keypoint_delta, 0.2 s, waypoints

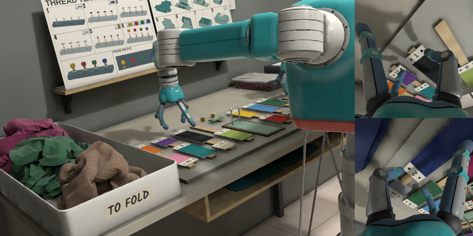R 390 400 1596, 1 100 0, -77 1 -64, 56, tips 0 -35 123, 94 0 111, 0 35 123, -94 0 111. L -61 398 1347, 0 100 1, 76 -1 65, 57, tips 0 36 123, 93 0 111, 0 -35 123, -93 0 111. Base. Camera 456, -4 27 96, 99 13 0

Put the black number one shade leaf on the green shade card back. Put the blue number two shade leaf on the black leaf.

R501506500503501504496501498t500500500i503500498m500500500r497500498 L502508503503499501496499496i504500496m500500500r496500496 B500500500
